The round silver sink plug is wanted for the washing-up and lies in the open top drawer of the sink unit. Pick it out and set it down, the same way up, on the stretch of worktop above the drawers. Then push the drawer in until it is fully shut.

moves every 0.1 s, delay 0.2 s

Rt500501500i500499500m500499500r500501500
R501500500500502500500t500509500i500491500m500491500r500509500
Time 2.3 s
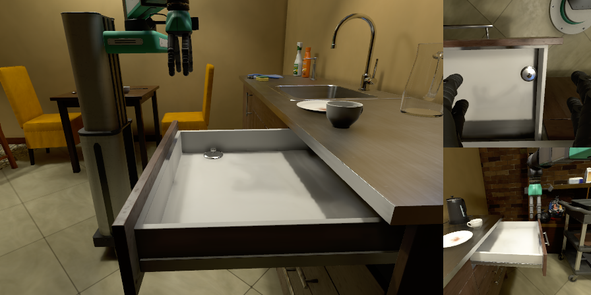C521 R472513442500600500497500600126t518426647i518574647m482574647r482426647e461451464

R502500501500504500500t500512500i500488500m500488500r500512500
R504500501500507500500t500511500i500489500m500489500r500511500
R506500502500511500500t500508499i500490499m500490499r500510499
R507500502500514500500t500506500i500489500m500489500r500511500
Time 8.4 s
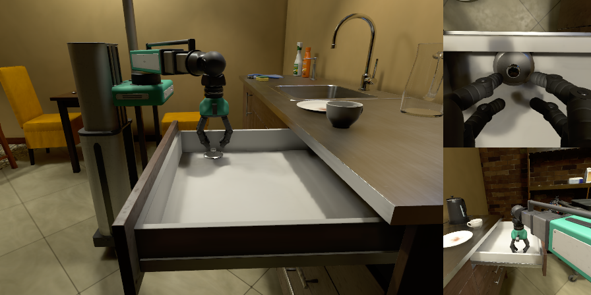C521 R494571449500600500600500507032t518476647i518524647m482524647r482476647e480510470

hold
hold
hold
R500503500
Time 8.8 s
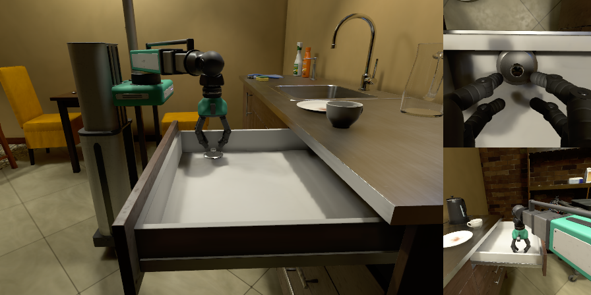C521 R493571449500600500600500507032t518476647i518524647m482524647r482476647e479510470

R500509500e500509499
R500516500e500516499
R500519500e500519499
R500516500e500516499
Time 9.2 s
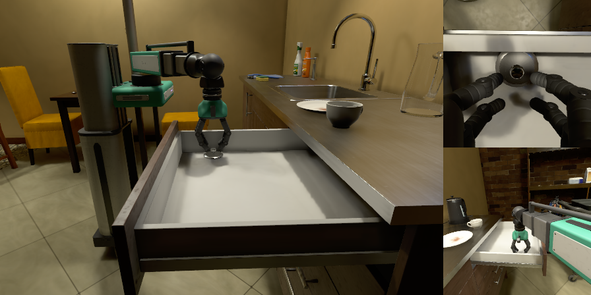C521 R493574449500600500600500507032t518476647i518524647m482524647r482476647e479511470

R500508500e500508499
hold
hold
hold
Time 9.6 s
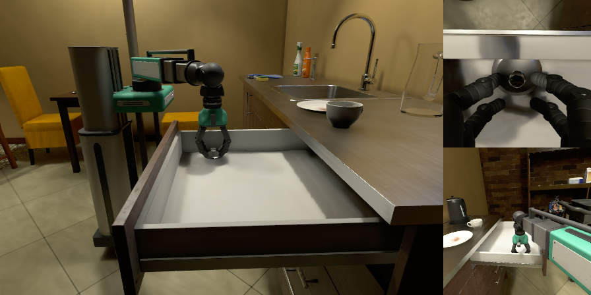C521 R493579449500600500600500507032t518476647i518524647m482524647r482476647e479518470

hold
R499500502
R498500503
R498500503
R499500501
hold
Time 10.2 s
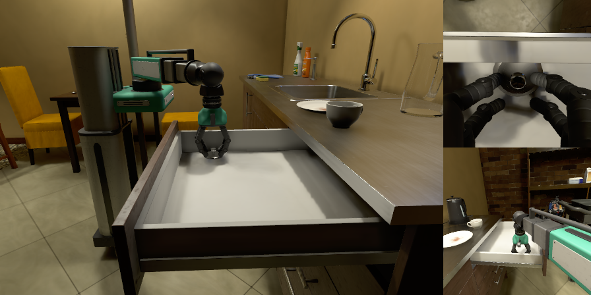C521 R493579450500600500600500507032t518476647i518524647m482524647r482476647e479517471

hold
Rt500509500i500491500m500491500r500509500
Rt500502499i500497499m500497499r500503499
Rt500508497i500488496m500488496r500512496
Rt500505500i500494500m500495500r500505500
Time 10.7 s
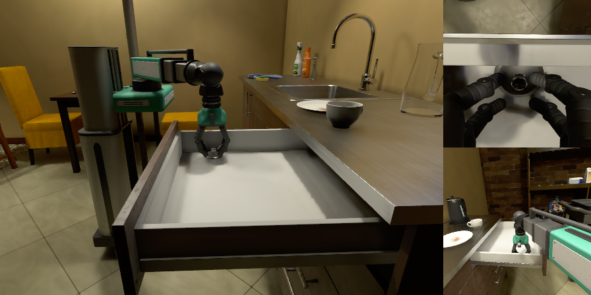C521 R492579450500600500600500507025t518480647i518521647m482521647r482479647e478517471

Rt500503501i500497501m500497501r500503501
Rt500496502i500504502m500499502r500501502
Rt500502499i500497499m500498499r500502499
Rt500510496i500486494m500487495r500513495
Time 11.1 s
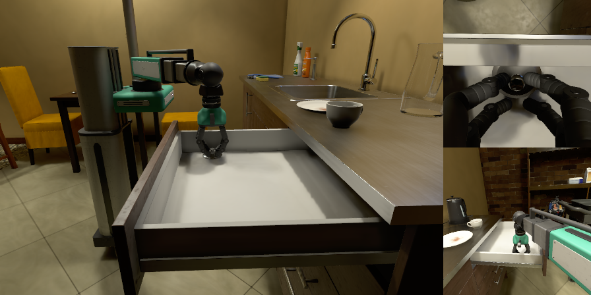C521 R492579450500600500600500507018t518483647i518517647m482515647r482485647e478517471

Rt500517494i500477491m500480491r500520491
Rt500514495i500480492m500484493r500516493
Rt500514495m500489495r500511495
Rt500514494i500480491m500489495r500511495
hold
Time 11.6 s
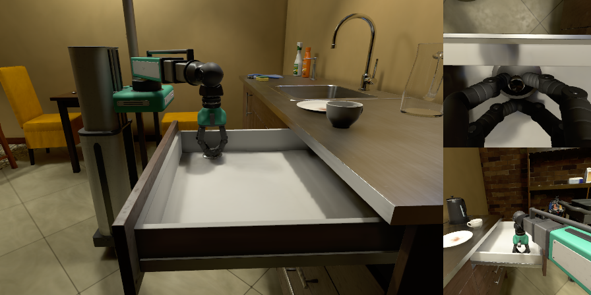C521 R492579450500600500600500507013t518485646i518514646m482506643r482494643e478517471

Ri500479490m500488494r500512494
Rt500515494
R500499500i500478490m500487494r500513494
R500494500t500515493m500487493r500513493e500494499
R500488500t500516493i500477489m500486493r500514493e500488499
R500482500e500482499
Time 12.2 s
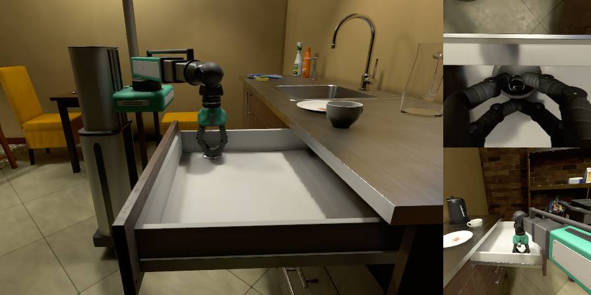C521 R492579450500600500600500507012t518486646i518514646m482506643r482494643e478517471

R500477500i500476488m500485492r500515492e500479499
R500472500e500478499
R500472500t500516492e500478499
R500472500e500478499
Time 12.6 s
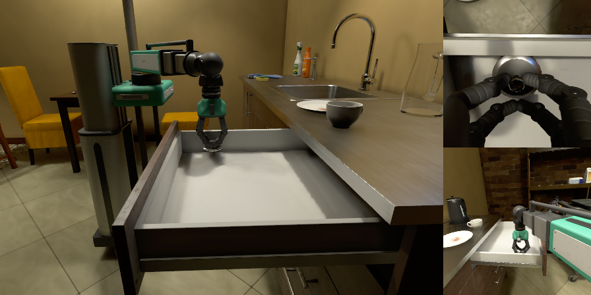C521 R492570450500600500600500507012t518486646i518514646m482505643r482495643e478510471

R500471500e500478499
R500472500e500478499
R500471500e500478499
R500472500e500478499
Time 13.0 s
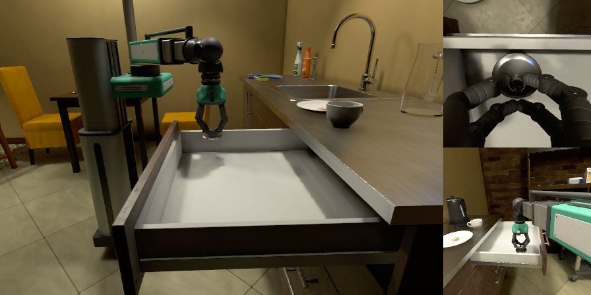C521 R492560450500600500600500507012t518486646i518514646m482505643r482495643e478500471

R500472500e500478499
R500472500e500478499
R500471500e500478499
R500471500e500478499
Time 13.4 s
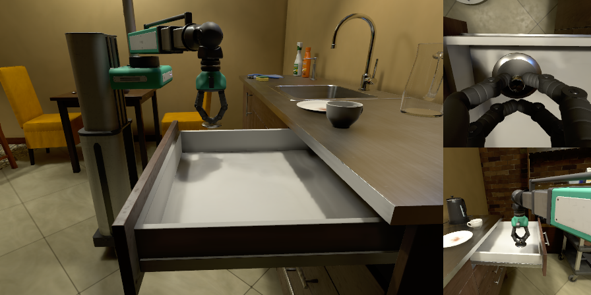C521 R492550450500600500600500507012t518486646i518514646m482505643r482495643e478490471

R500473500e500478499
R500477500e500478499
R500484500e500484499
hold
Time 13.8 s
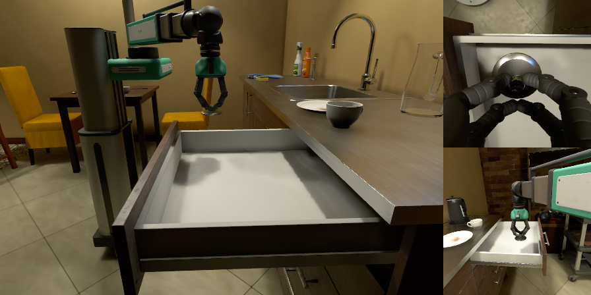C521 R492540450500600500600500507012t518486646i518514646m482505643r482495643e478480471

hold
hold
hold
R505500494500498500500
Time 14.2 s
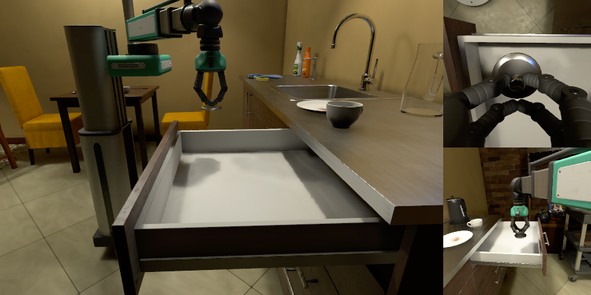C521 R492538450500600500600500507012t518486646i518514646m482505643r482495643e478476471

R511499487500495500500
R518500478500491500500
R523500472500489500500
R529500466500487500500
R533500462500485500500
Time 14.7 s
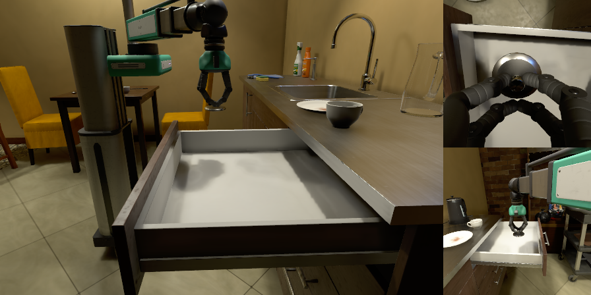C521 R498538443500600500599500517012t518486646i518514646m482505643r482495643e486476462

R534500460500484500500
R534500461500484500500
R534500461500484500500
R535500462500484500500
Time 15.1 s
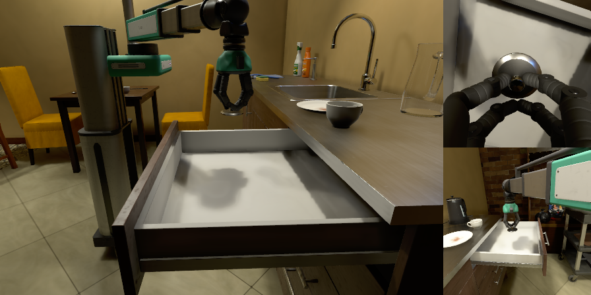C521 R511538429500600500593500536012t518486646i518514646m482505643r482495643e497476449

R536500462500484499500
R537500463500484499500
R537500464500484500500
R538500465499484500500
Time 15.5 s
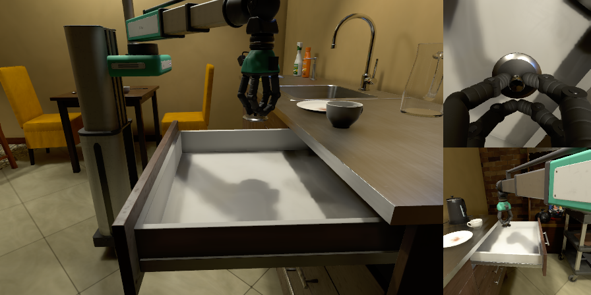C521 R527538412500600500582500557012t518486646i518514646m482505643r482495643e512476432

R538500466499484500500
R539500466500484500500
R541500468500484500500
R542500469500484499500
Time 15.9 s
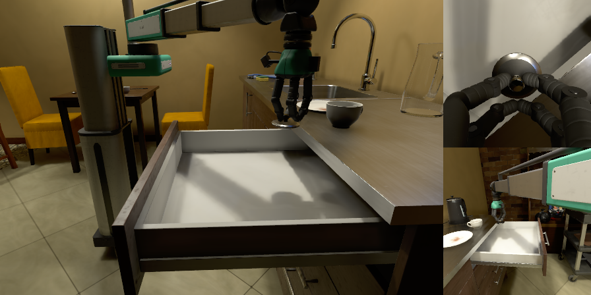C521 R544538397500600500565500576012t518486646i518514646m482505643r482495643e529476417

R543500472500484499500
R544500475500484500500
R542500480499486500500
R537500485499488500500
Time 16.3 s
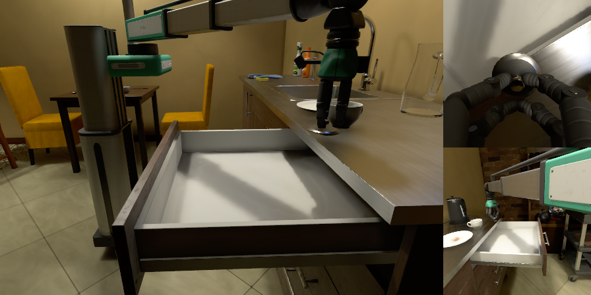C521 R562538383500600500545500589012t518486646i518514646m482505643r482495643e547476403

R530499491500490500500
R525500495500492499500
R517500498500495499500
R511500500500497500500
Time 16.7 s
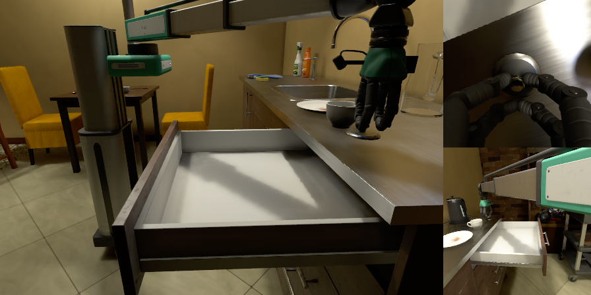C521 R579538377499600500527500596012t518486646i518514646m482505643r482495643e563476396

R505499500500498500500
R502500500
R500500500
hold
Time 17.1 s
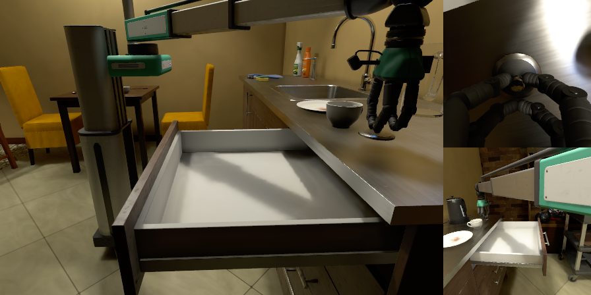C521 R585538376500600500521500598012t518486646i518514646m482505643r482495643e568476395

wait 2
R500500500
R500501500
R500502500
R500503500
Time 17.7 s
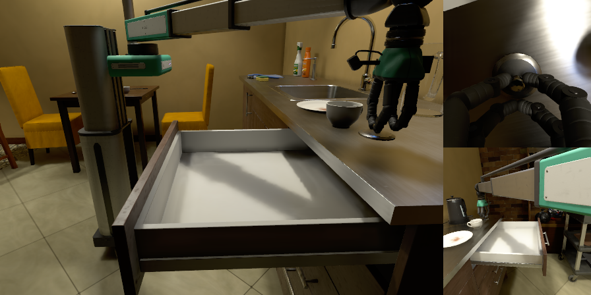C521 R585538376500600500521500598012t518486646i518514646m482505643r482495643e568476395

R500503500
R500503500
R500503500
R500504500
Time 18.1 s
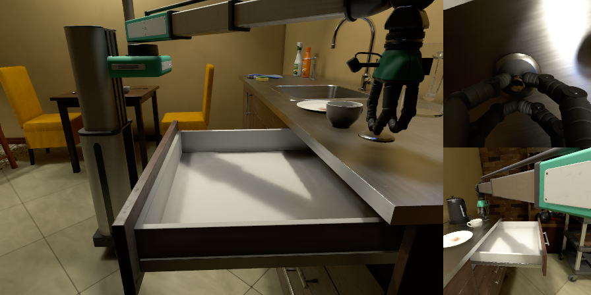C521 R585539376500600500521500598012t518486646i518514646m482505643r482495643e568478395

R500504501
R500504500
R500505500
R500505500
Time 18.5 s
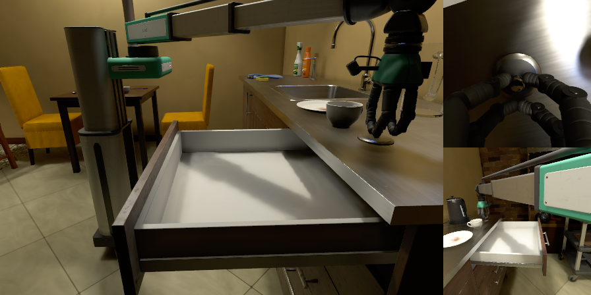C521 R585540376500600500521500598012t518486646i518514646m482505643r482495643e568479395

R500505500
R500505500
R500505500
R500505500
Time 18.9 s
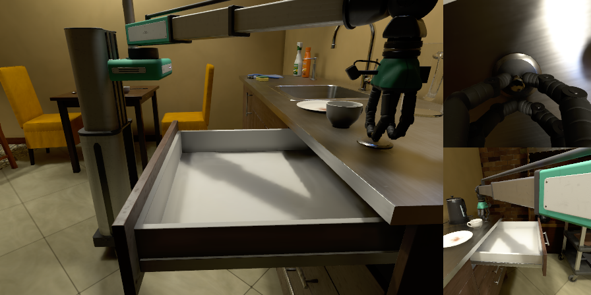C521 R585542376500600500521500598012t518486646i518514646m482505643r482495643e568481395

R500500500
hold
Ri500477490
hold
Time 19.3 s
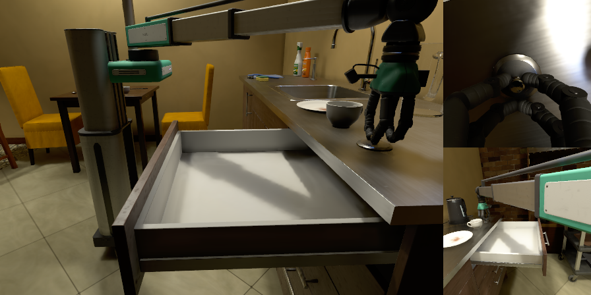C521 R585544376500600500521500598012t518486646i518513645m482505643r482495643e568482395

hold
Rt500515494i500478490m500486493r500514493
Rt500507497i500489496m500493497r500507497
Rt500499500i500500501m500501500r500499500
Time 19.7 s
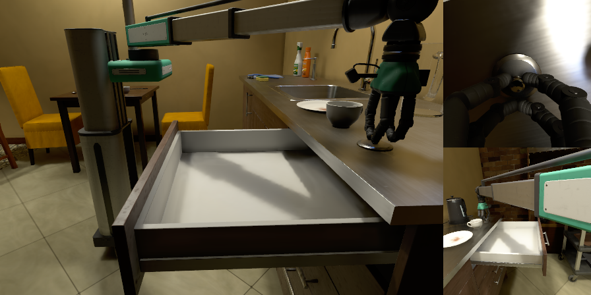C521 R585544376500600500521500598013t518485646i518514646m482506643r482494643e568482395

R500500500500500499500t500499500i500502500m500503500r500497500
R500500500500500497500t500498500i500503500m500504500r500496500
R498499500500500493500t500497500i500504500m500504500r500496500
R497498500500500488500t500492500i500508500m500512502r500488502
R494496501500500484500m500513502r500487502
R491494501500500482500t500496500m500512502r500488502
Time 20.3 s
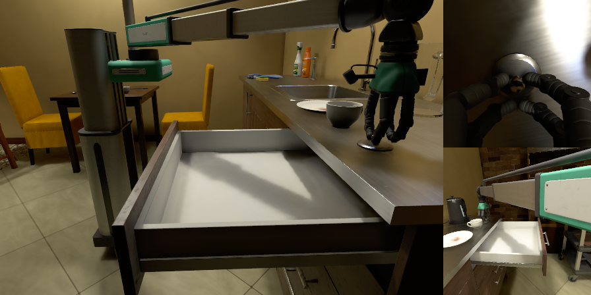C521 R584544376505600500521499598018t518483646i518517646m482509643r482491643e565482395

R486492502500500483500
R480491503500500486500m500503501r500497501
R472492504500500489500m500502501r500498501
R465494505500500492500
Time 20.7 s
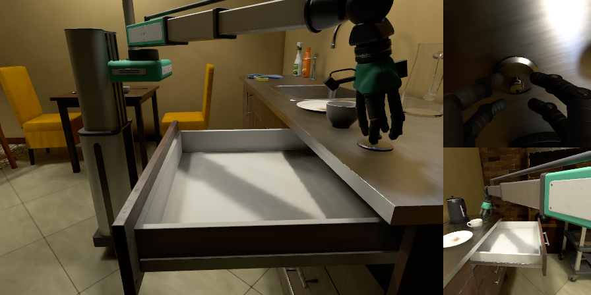C521 R581541377530595501520493598031t518476646i518524646m482522646r482478646e548482396

R456497506500500495500
R450499508
R447499509
R446499509501500500500
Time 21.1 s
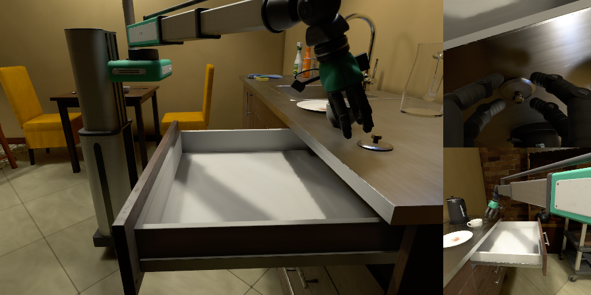C521 R566538379542591501519491598031t518476646i518524646m482524646r482476646e527482399

R447500509
R447501508
R447501508
R447501508
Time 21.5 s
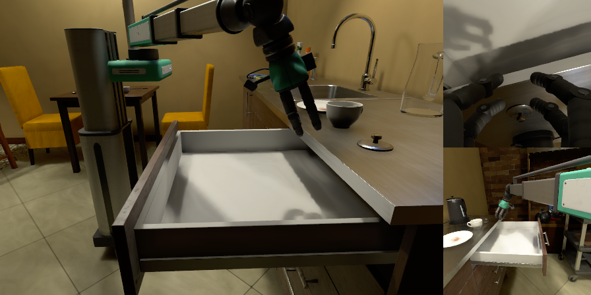C521 R543538382542591501519490598031t518476646i518524646m482524646r482476646e505482403

R447501508
R446501508
R446500509
R447500509
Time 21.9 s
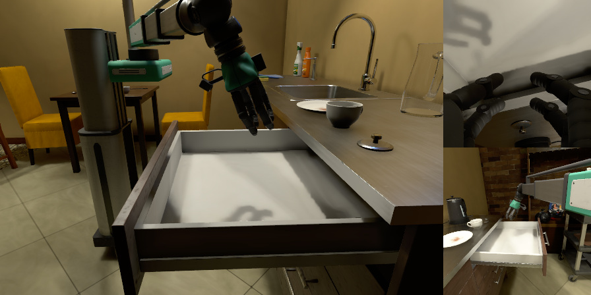C521 R519538385542591501519490598031t518476646i518524646m482524646r482476646e483482407

R447500509
R447500508
R447500508
R447500508
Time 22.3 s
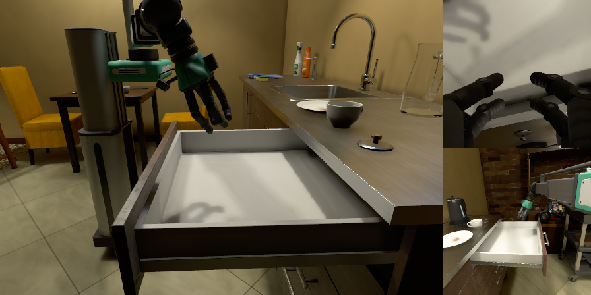C521 R495538389543591501519490598031t518476646i518524646m482524646r482476646e461482412

R447500508
R447500508
R447500509
R448500508
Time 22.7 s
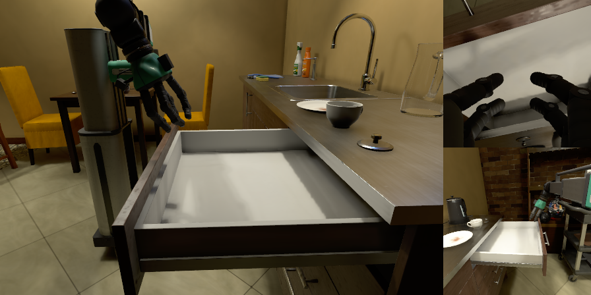C521 R472538392543590501519490598031t518476646i518524646m482524646r482476646e440482415

R453500507
R459500507
R467500506
R474500504
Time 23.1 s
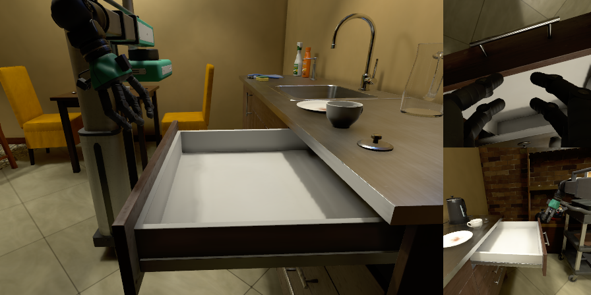C521 R449538395543590501519490598031t518476646i518524646m482524646r482476646e421482419

R483500502
R489500502
R495500501
hold
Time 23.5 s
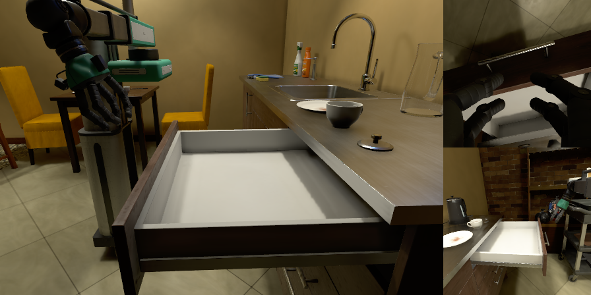C521 R437538397542591501519490598031t518476646i518524646m482524646r482476646e410482421

hold
R500500500
hold
R500503500e500503500
R500509500e500509500
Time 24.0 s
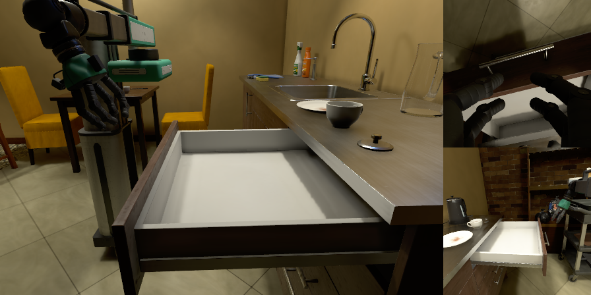C521 R436538397542591501519490598031t518476646i518524646m482524646r482476646e409482421

R500515500e500516500
R500521500e501519500
R500526500e502521500
R500529500e503522500
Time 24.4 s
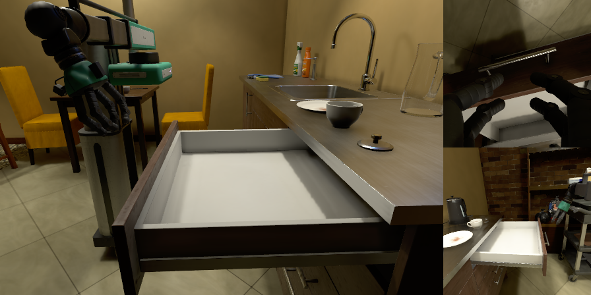C521 R436543397542591501519490598031t518476646i518524646m482524646r482476646e409486421

R500527500e501522500
R500527500e501522500
R500527500e501521500
R500526500e500522500
